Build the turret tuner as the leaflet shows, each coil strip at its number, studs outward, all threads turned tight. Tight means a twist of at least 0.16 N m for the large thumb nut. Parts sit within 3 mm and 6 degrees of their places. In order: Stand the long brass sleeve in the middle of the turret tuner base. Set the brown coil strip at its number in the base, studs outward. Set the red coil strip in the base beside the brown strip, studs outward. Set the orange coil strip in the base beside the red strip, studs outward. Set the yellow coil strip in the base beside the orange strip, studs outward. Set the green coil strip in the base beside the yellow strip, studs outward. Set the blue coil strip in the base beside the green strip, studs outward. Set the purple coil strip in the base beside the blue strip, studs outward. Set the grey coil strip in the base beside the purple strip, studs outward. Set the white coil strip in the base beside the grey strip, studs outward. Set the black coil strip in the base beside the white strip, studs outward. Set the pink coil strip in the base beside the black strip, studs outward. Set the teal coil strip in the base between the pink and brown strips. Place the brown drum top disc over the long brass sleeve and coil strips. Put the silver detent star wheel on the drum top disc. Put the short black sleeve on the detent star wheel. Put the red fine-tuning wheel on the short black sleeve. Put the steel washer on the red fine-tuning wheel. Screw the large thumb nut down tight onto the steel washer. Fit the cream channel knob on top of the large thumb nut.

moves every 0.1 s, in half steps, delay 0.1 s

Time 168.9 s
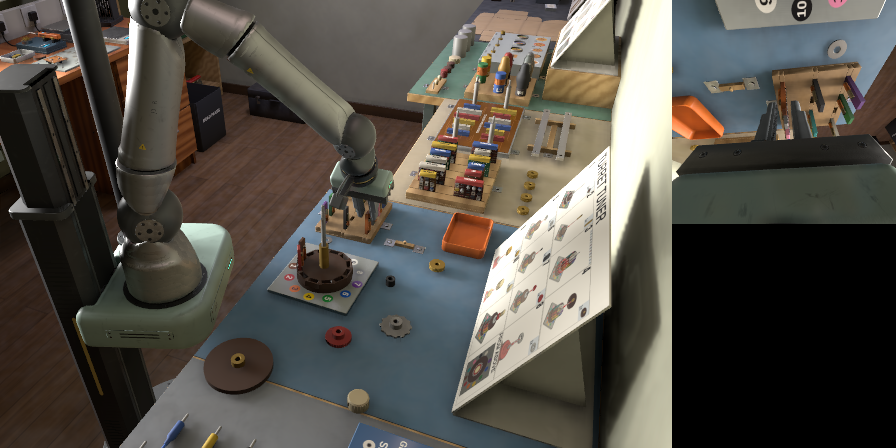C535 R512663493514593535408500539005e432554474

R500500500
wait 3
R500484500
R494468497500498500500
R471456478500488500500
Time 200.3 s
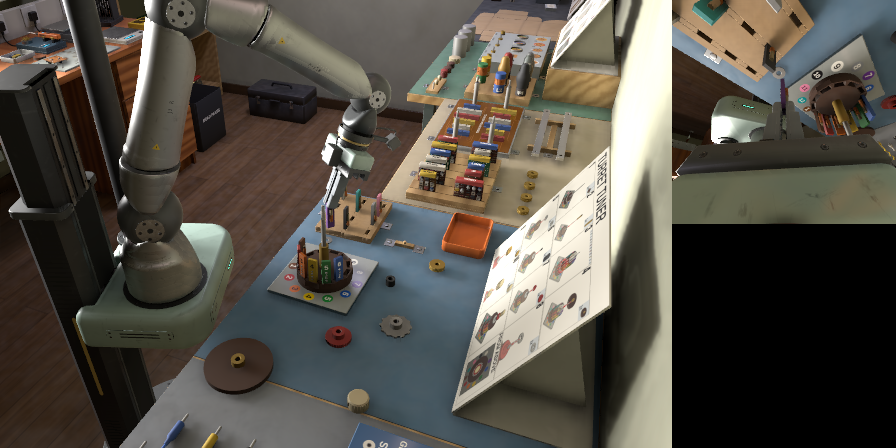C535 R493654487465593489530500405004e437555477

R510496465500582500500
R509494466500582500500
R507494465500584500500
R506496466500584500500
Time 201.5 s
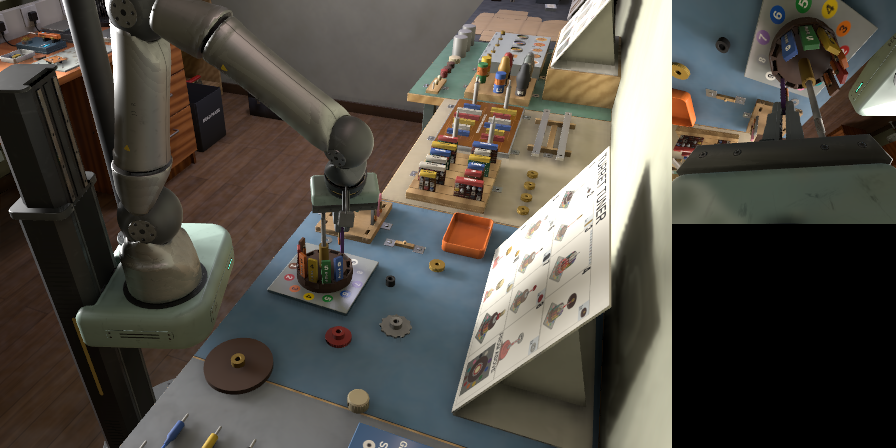C535 R499651464499593538400500499004e426553468

R512504452500568500500
R507514468500544500500
R502520484500520500500
R500514494
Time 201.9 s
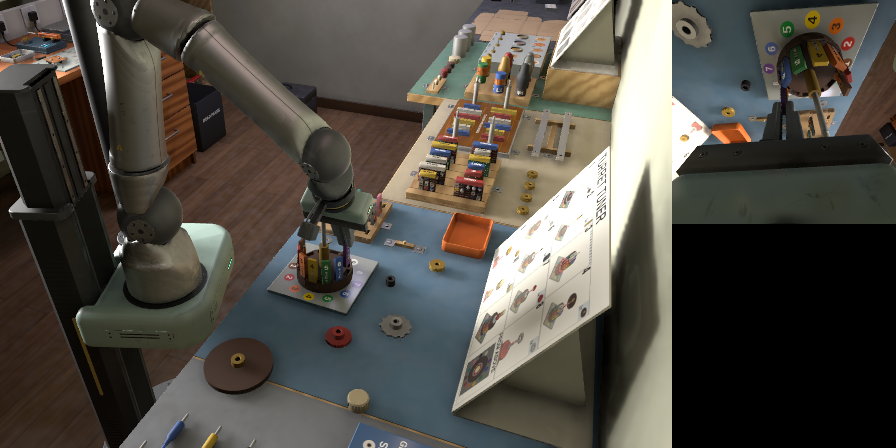C535 R501654455515593534409500541004e421552467

hold
R500500500499500499500
hold
R499500501500500500500
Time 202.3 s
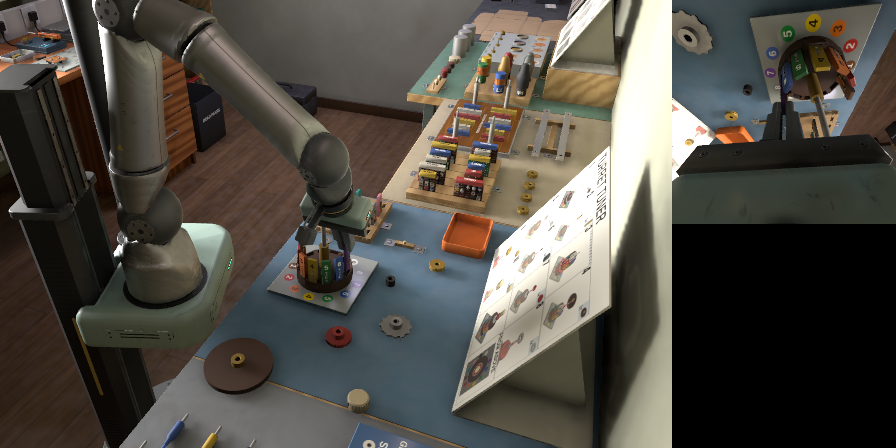C535 R501654455516593534409500542004e421552467

R500502500
R501510501
R503518500
R501520499
R500520500
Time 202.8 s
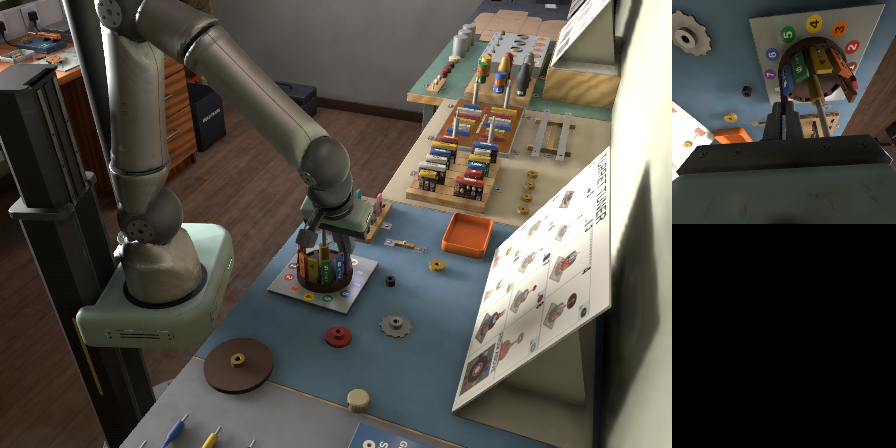C535 R501657455516593534409500542004e423552467

R500514500
hold
hold
hold
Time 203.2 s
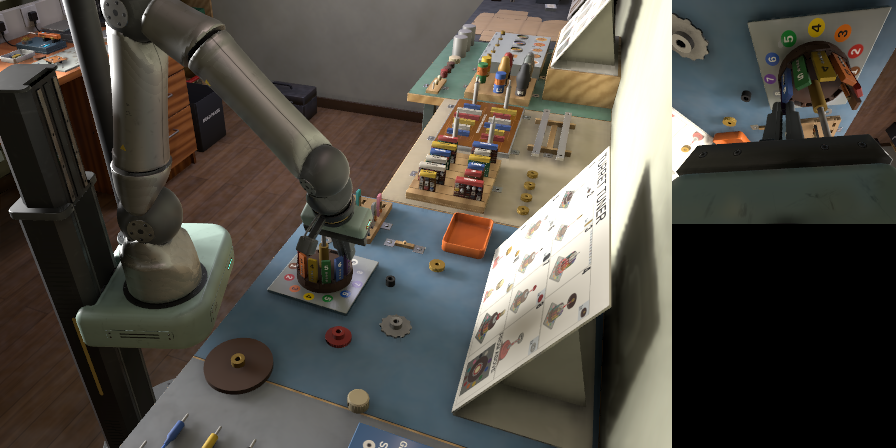C535 R501659455516593534409500542004e424553467

hold
hold
R500502500499500501510
hold
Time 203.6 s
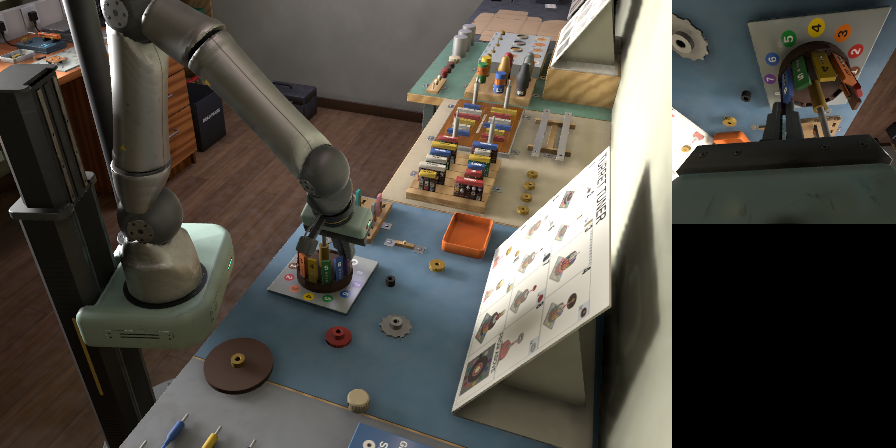C535 R501659455516593534409500542004e424553467

R500502500500500500500
hold
R500492500
R500478500
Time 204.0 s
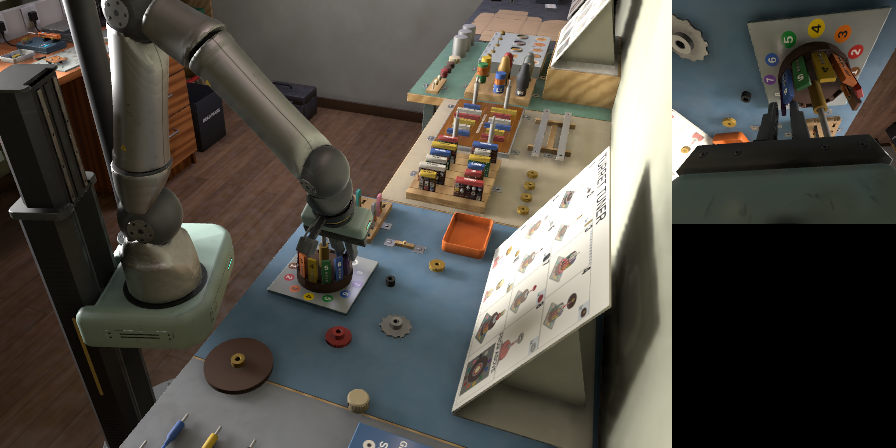C535 R501659455516593534409500542014e425553467

R505462514
R515450544
R522456574500498500500
R529482598
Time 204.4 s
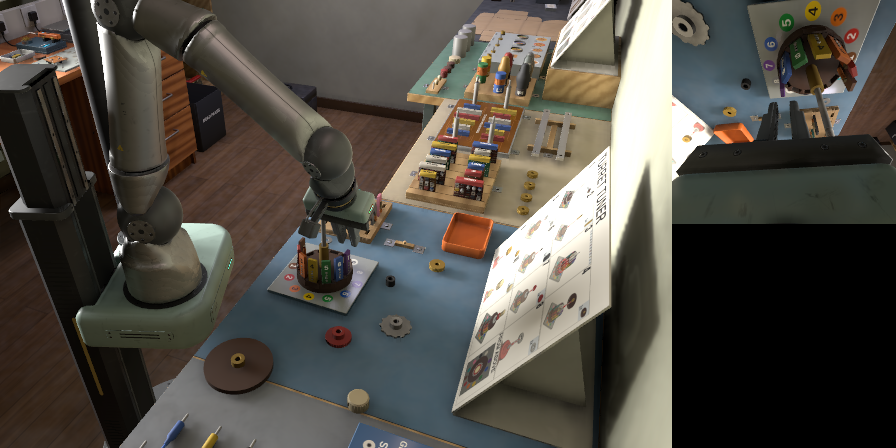C535 R502651459516593534409500542014e420552467

R535504611500498500503
R537514615500496500500
R534520612
R531524604
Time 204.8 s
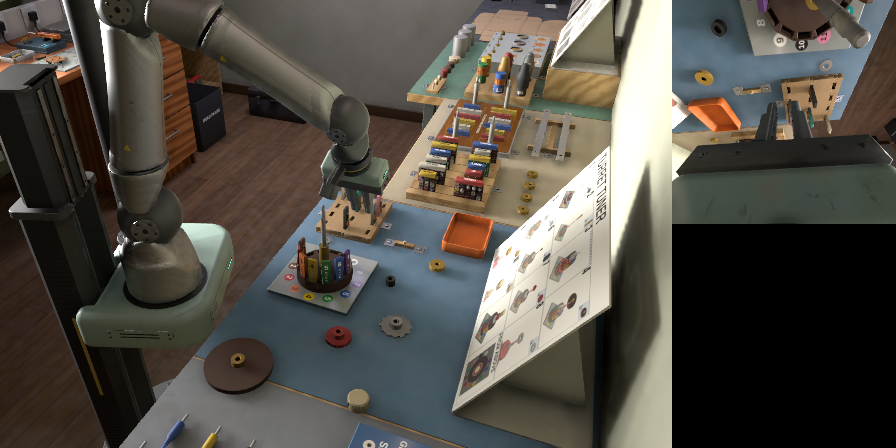C535 R510650483515593534408500540017e422552470

R524524585503498500500
R515524553
R508520523
hold
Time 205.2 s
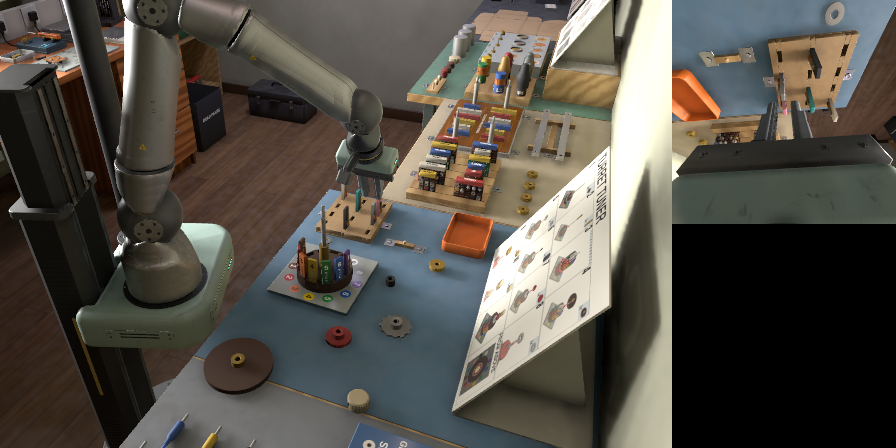C535 R515656501514593535408499539017e431554474

R500502500
hold
hold
hold
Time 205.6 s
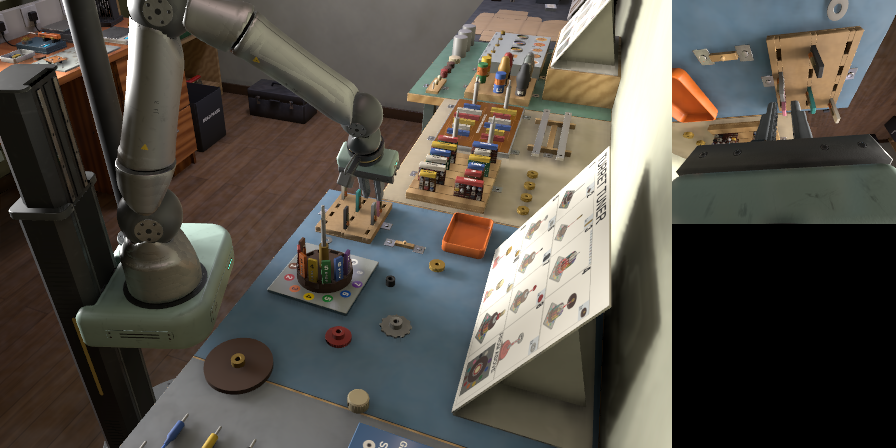C535 R516657502514593535408499539017e431554474

hold
hold
hold
hold
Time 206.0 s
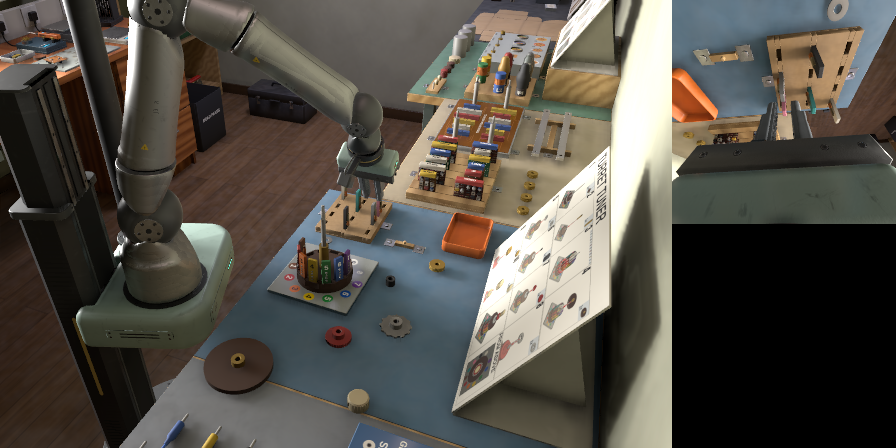C535 R516657502514593535408500539017e431554474

hold
hold
hold
hold
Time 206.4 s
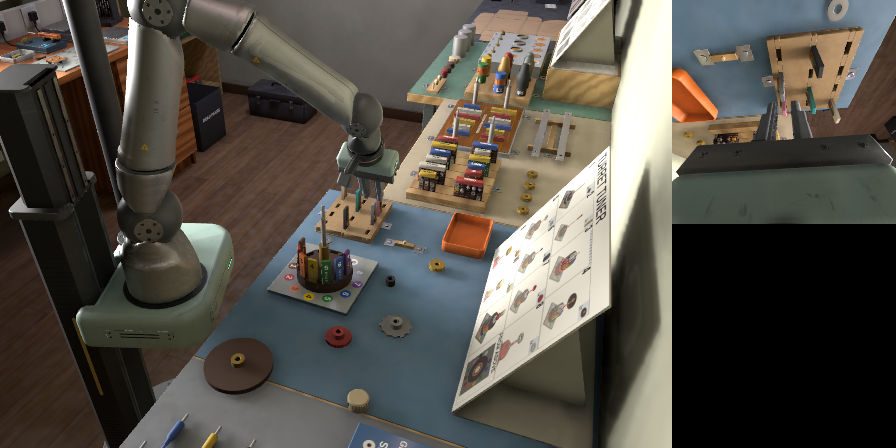C535 R516657502514593535408500539017e431554474

hold
hold
hold
R500510500
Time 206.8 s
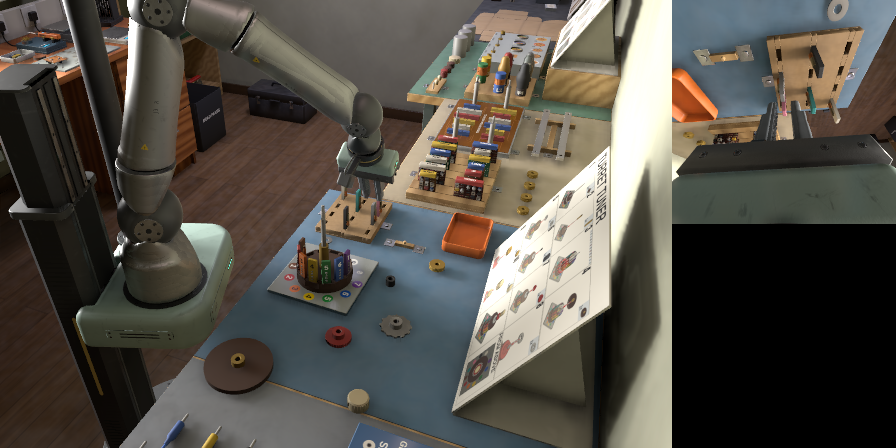C535 R516657502514593535408500539017e431554474

R501522499499500499500
R503528500
R503524500
R501514499
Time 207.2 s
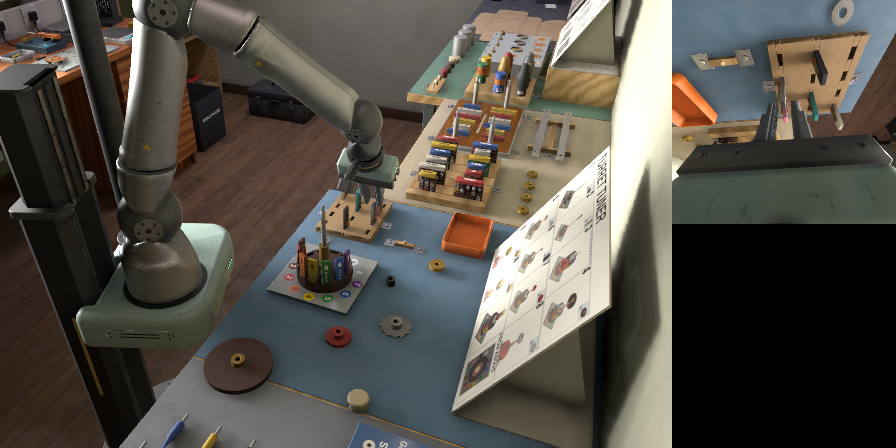C535 R516661502515593535408500538017e433554475

hold
hold
R499500501500500500482
hold
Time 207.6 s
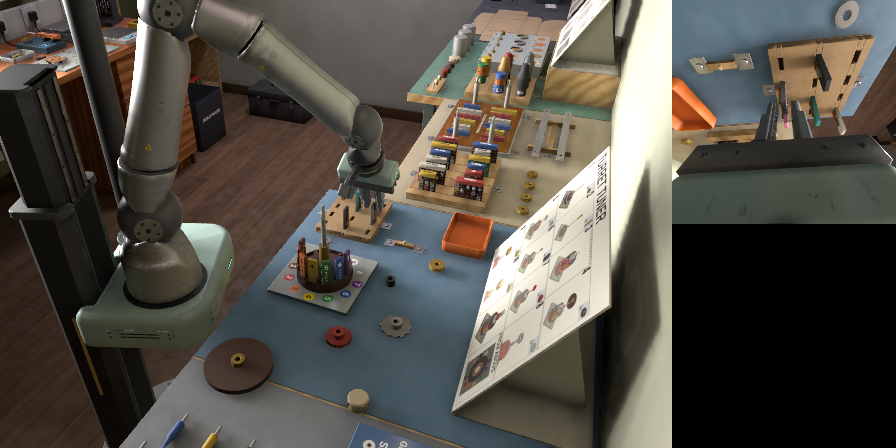C535 R516663502515593535408500539017e435555475

R500500500
hold
hold
hold
R500486500
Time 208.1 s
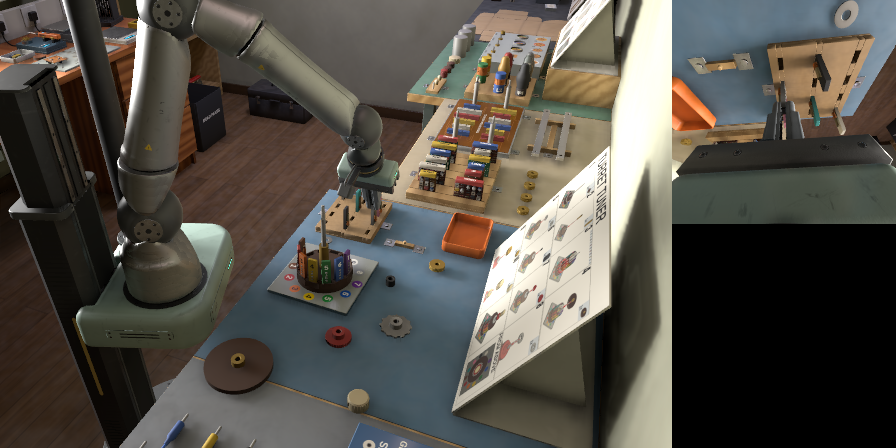C535 R516663502515593535408500539004e434555475

R500472497500492500500
R493468482500466500500
R489474466500440500500
R489482460499424501500
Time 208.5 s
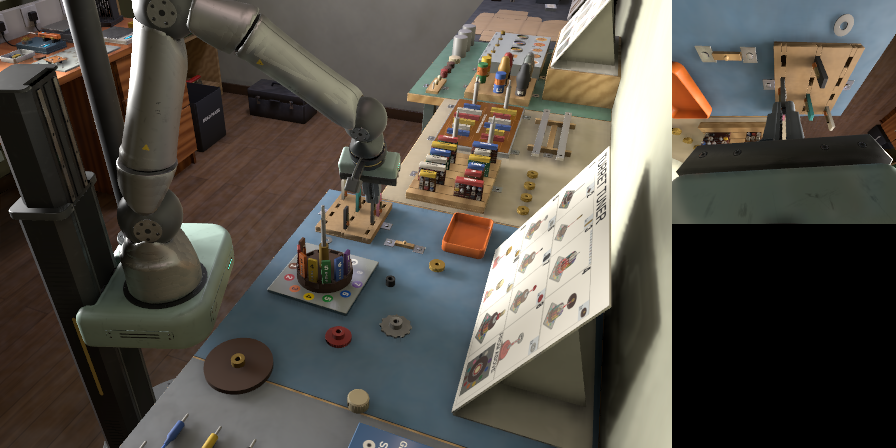C535 R514657498506593537401501515004e434554473

R489488463499416501500
R488492464501414501500
R488494467501414501500
R490494470500412500500
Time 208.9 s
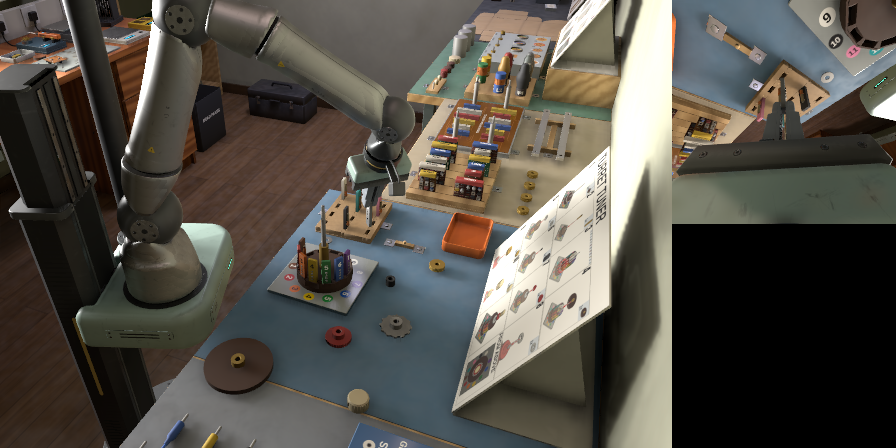C535 R512654490482593533413500451004e443557472

R490494470500414500500
R489496472500414500500
R490496473499414499500
R492496474499414499500
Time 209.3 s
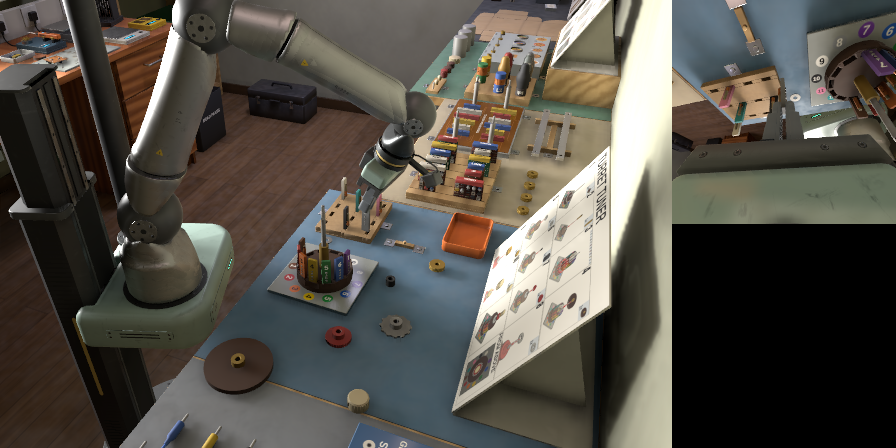C535 R510653484467593518454500411004e448559472

R490496473500414500500
R490496473499414501500
R490496473500414500500
R492496472500414500500
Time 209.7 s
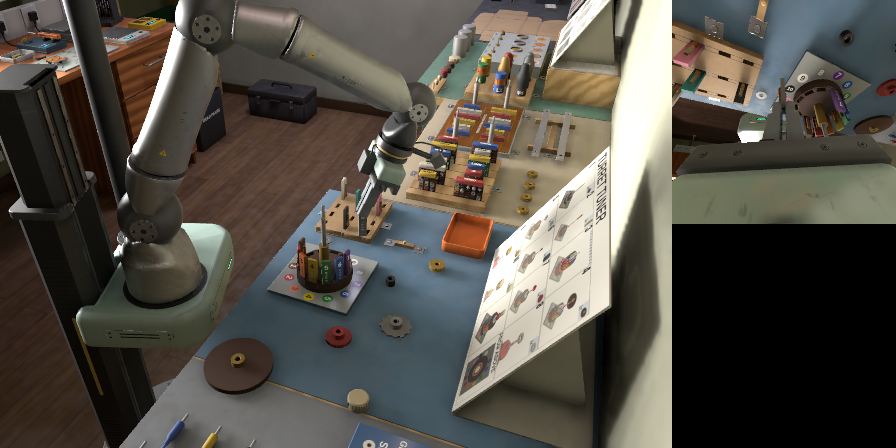C535 R508652477464593490527500404004e448559473

R490494470500414500500
R490496470500414500500
R489496469499414499500
R489496466499414499500
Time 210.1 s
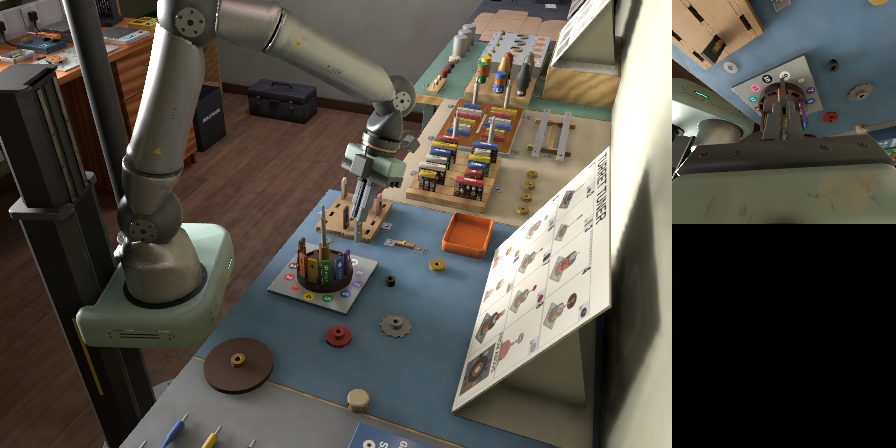C535 R506651471475593472576500435004e442557473

R486496463500414500500
R486498460500420500500
R486504460500428500500
R490514470500452500500
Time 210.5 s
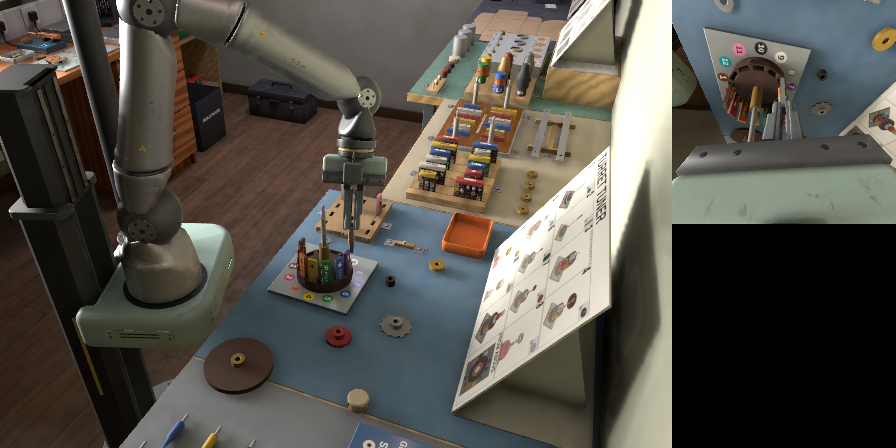C535 R503651463497593463600500492004e428553472

R496520487500478500500
R500514497500492500500
hold
hold
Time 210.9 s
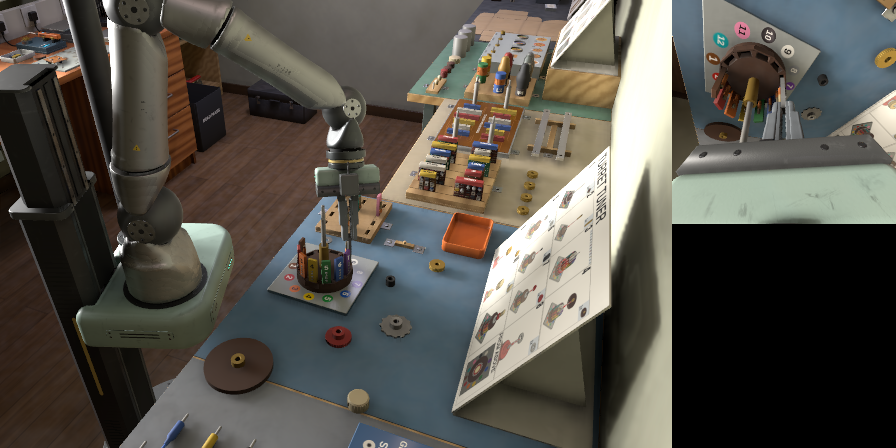C535 R502654460504593463600500509004e423552472

R500500500
hold
R499502499
R499504499
R499510499
R499516499
R500520500
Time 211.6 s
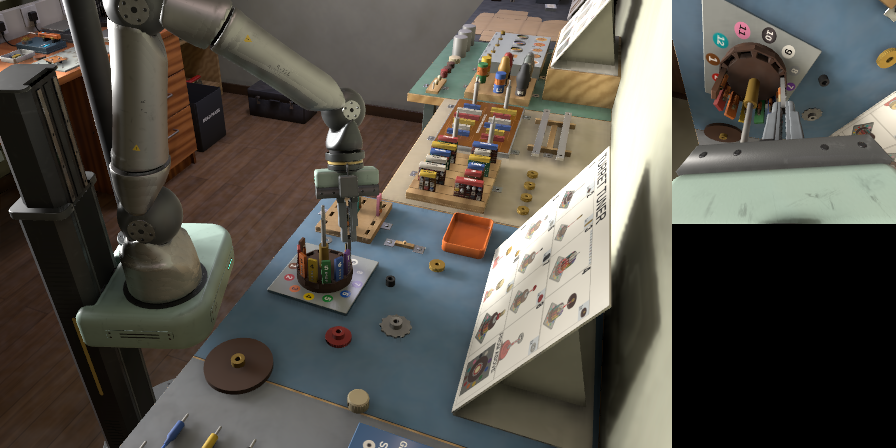C535 R502656460504593463600500509004e424552472

R499518501
R499510501
hold
R500502500
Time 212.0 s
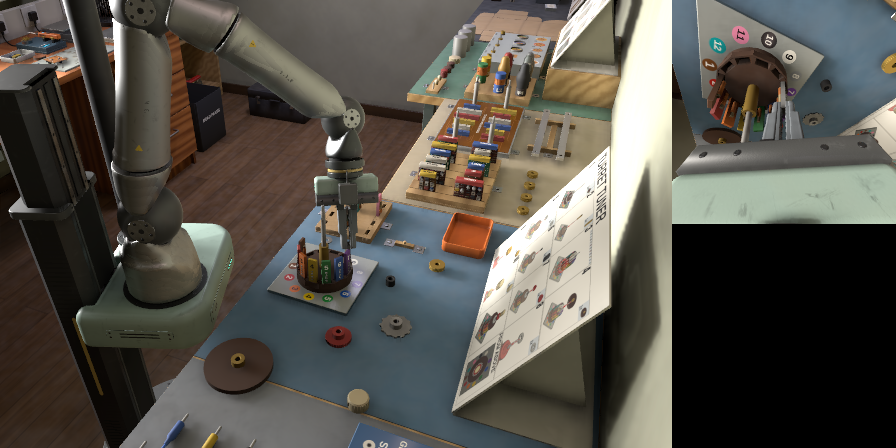C535 R502659460504593463600500509004e426553472

hold
hold
hold
R500502500500500500510
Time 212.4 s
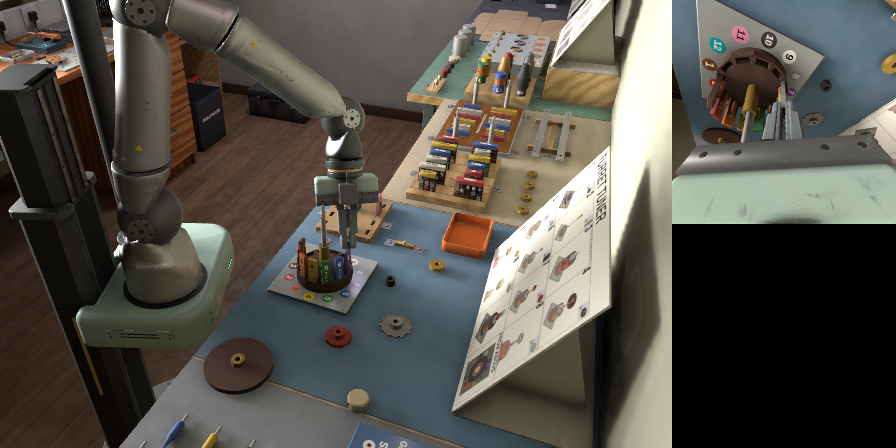C535 R502659460504593463600500509004e426553472

hold
hold
hold
R500496500
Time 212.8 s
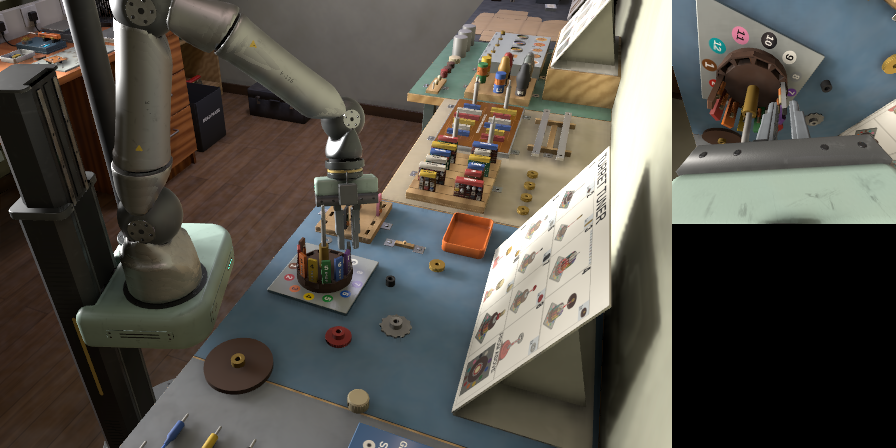C535 R501659460504593463600500509014e426553472

R500484500
R500470508
R499470545
R498478586500502500500
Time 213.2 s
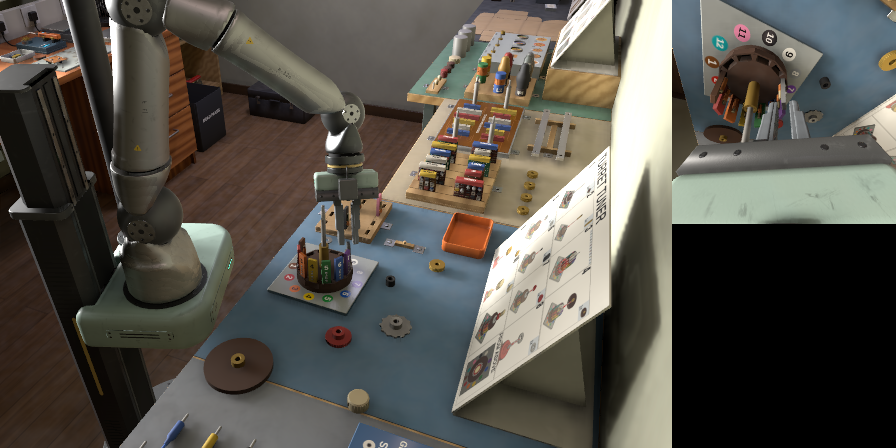C535 R501655460504593463600500509014e424552472

R497490609500508500500
R496498619501516501503
R497502623501530501500
R497504620500544500500
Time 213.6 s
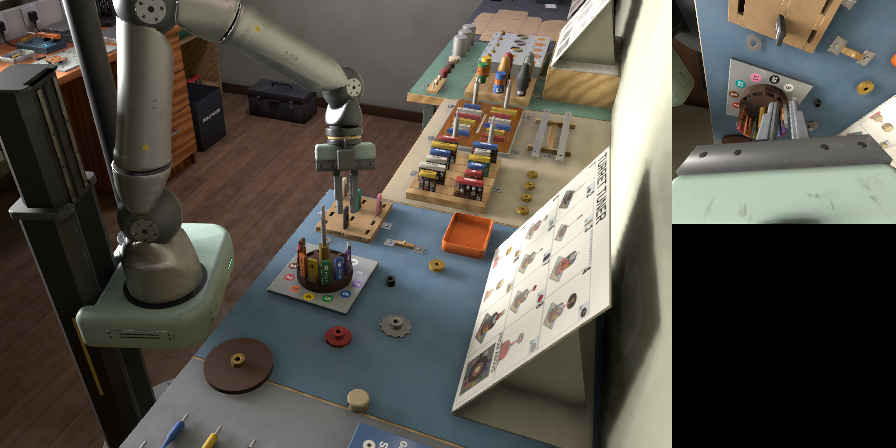C535 R501652483501593463600500503017e427553475

R497504620500548500500
R497504620501544501500
R497508615501532501500
R497512600500520500500
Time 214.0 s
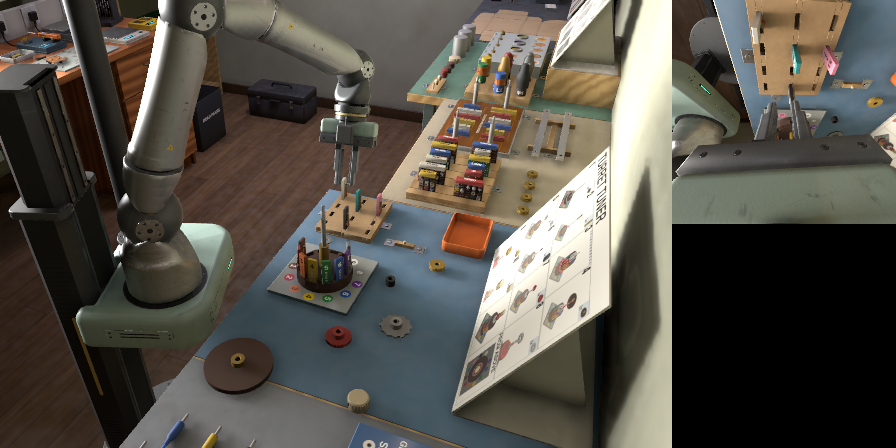C535 R500653513487593465594500467017e445559485

R496516571
R498518538
R500512514
hold
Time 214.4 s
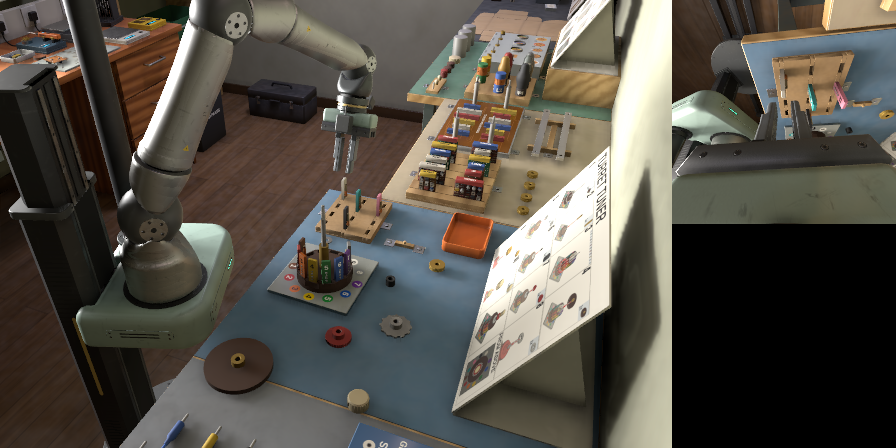C535 R500657527486593465592500461017e450563490

hold
hold
hold
hold
R501512499
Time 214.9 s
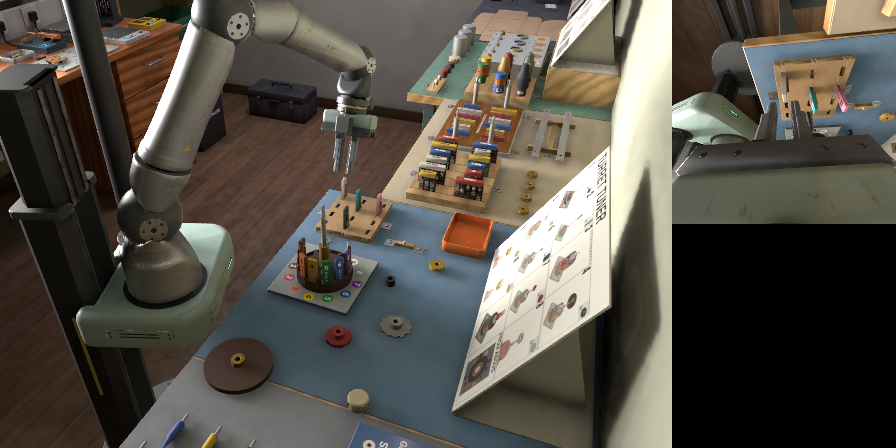C535 R500657527486593465592500461017e450563490

R503524497
R501528499
R500524500
R501514501
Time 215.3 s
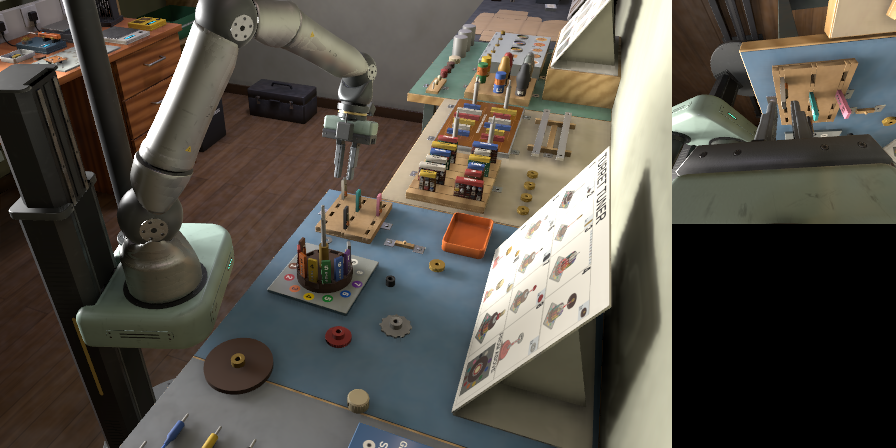C535 R500661526486593465592500461017e452564491

hold
R500500500
R500500500500500500482
hold
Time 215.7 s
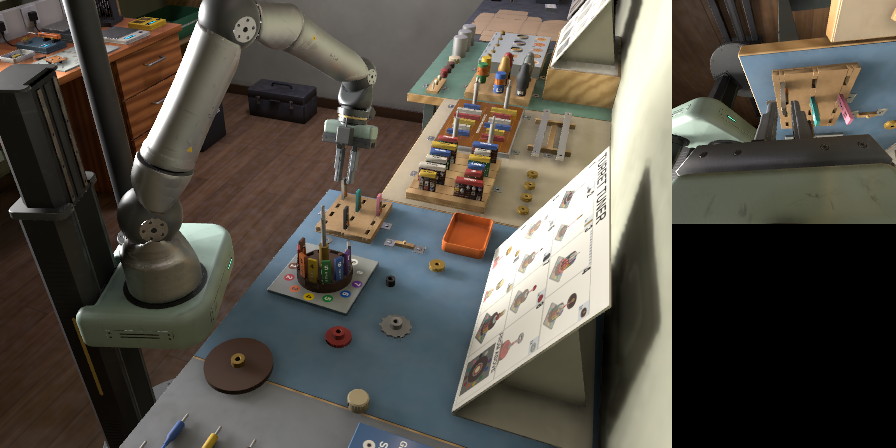C535 R500663526486593465592500461017e453564491

hold
hold
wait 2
R500486500
R500470497500502500500
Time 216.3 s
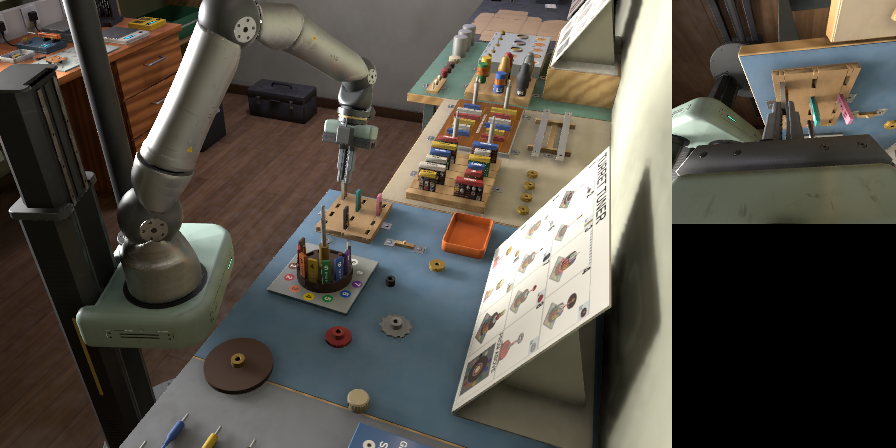C535 R500662526486593465592500461004e452564491

R500446489500518500500
R500428477500538500500
R499432456500556500500
R499450436499568501500
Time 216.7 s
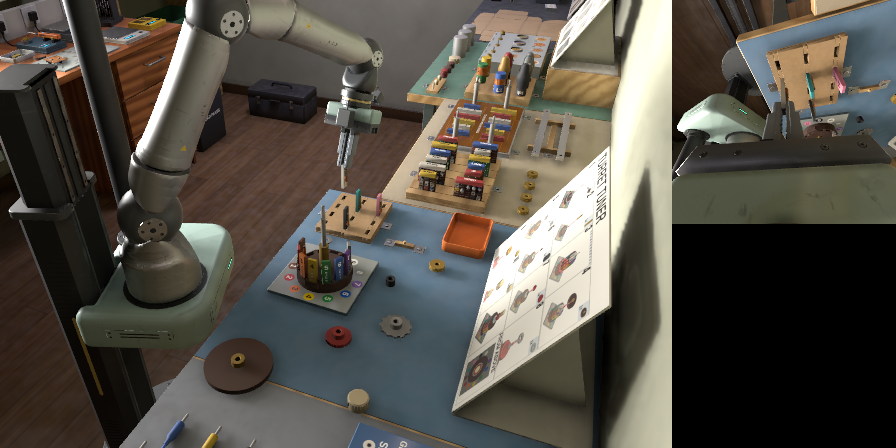C535 R500650523480593469583500444004e449561488

R499470425500574503500
R498484424500576500500
R498492426500576500500
R499498428500576500500
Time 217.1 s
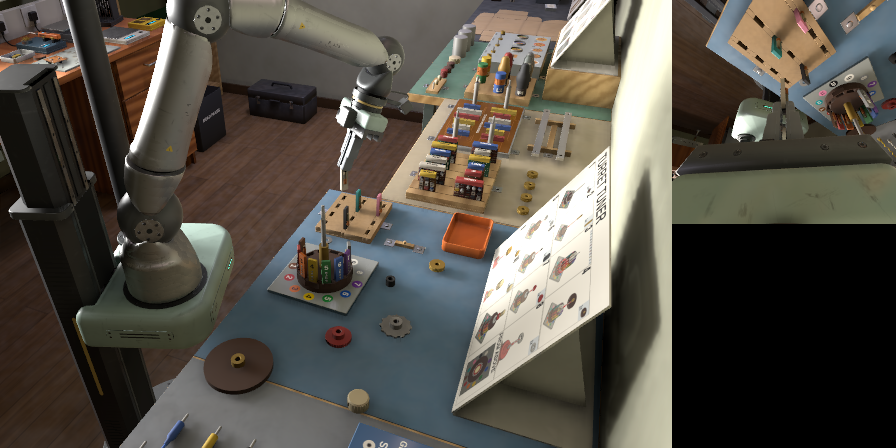C535 R500644506466593485539500408004e444558481

R499500428500576500500
R499498428500576500500
R498498426500576500500
R499500425500576500500
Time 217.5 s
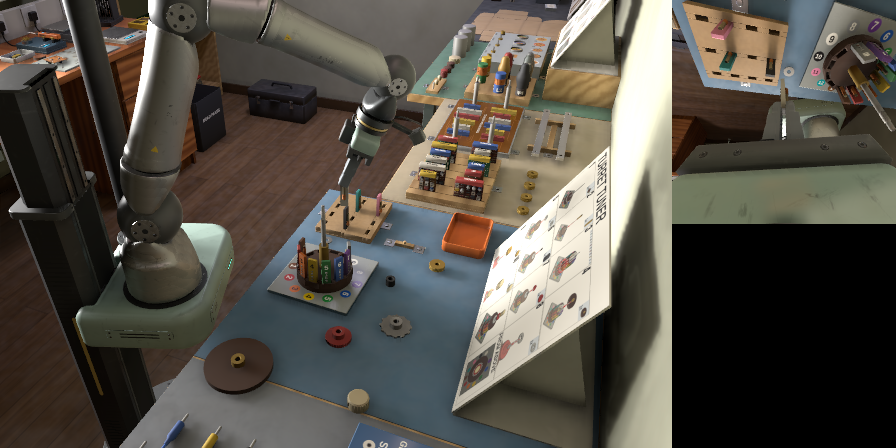C535 R500643490463593508480500402004e439556474

R498506421500574500500
R500514419499570501500
R499530425499560501500
R499544439499548499500
